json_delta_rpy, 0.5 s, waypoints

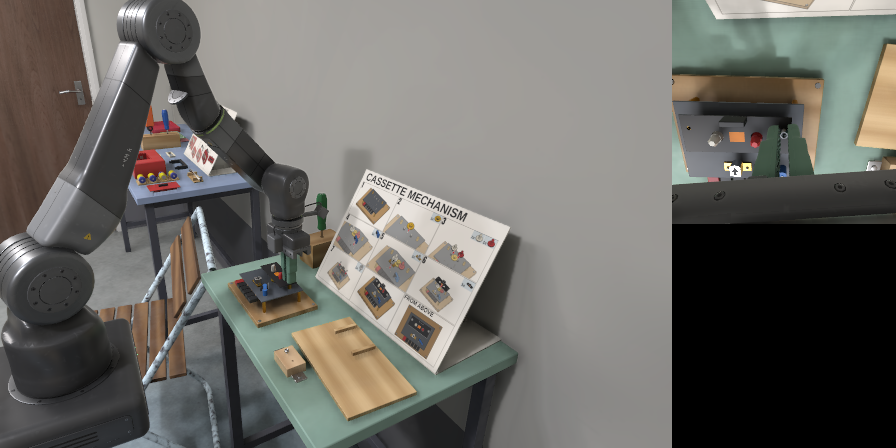R 515 96 78, 0 0 -100, 16 -99 0, 8. Camera 165 -759 607, 44 80 -40, 88 -47 2

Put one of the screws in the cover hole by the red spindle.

{"arm": {"position": {"x": 0.0, "y": -0.1, "z": -2.1}, "rotation": {"roll": 0.0, "pitch": 0.0, "yaw": -29.6}, "grip": 0.00}}
